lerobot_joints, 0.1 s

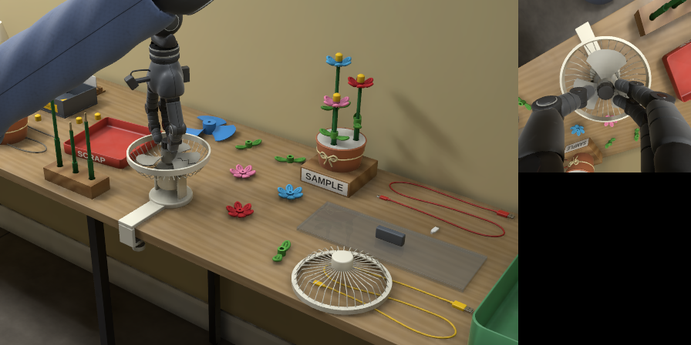R joints 9 125 -8 127 -68 28 96, 468 -581 149, 0 0 -100, 85 52 0, 31, tips 0 -28 176, 15 26 178, -15 26 178. Torso joints 453. Base. Camera -1004 -922 903, 87 9 -49, 11 -99 1
{"j1.pos": 8.5, "j2.pos": 125.2, "j3.pos": -8.4, "j4.pos": 127.3, "j5.pos": -68.4, "j6.pos": 27.8, "j7.pos": 95.9, "grip.pos": 21, "thumb_x.pos": 0.0, "thumb_y.pos": -27.7, "thumb_z.pos": 176.4, "index_x.pos": 15.2, "index_y.pos": 26.1, "index_z.pos": 178.0, "middle_x.pos": -15.2, "middle_y.pos": 26.2, "middle_z.pos": 178.0, "t1.pos": 452.7, "forward.pos": 0.0, "left.pos": 0.0, "turn_left.pos": 0.0}

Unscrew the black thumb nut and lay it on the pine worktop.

{"j1.pos": 8.6, "j2.pos": 124.4, "j3.pos": -7.7, "j4.pos": 127.2, "j5.pos": -69.6, "j6.pos": 27.6, "j7.pos": 110.9, "grip.pos": 11, "thumb_x.pos": 0.0, "thumb_y.pos": -17.7, "thumb_z.pos": 176.4, "index_x.pos": 15.2, "index_y.pos": 21.1, "index_z.pos": 178.0, "middle_x.pos": -15.2, "middle_y.pos": 16.2, "middle_z.pos": 178.0, "t1.pos": 452.7, "forward.pos": 0.1, "left.pos": 0.1, "turn_left.pos": 0.0}
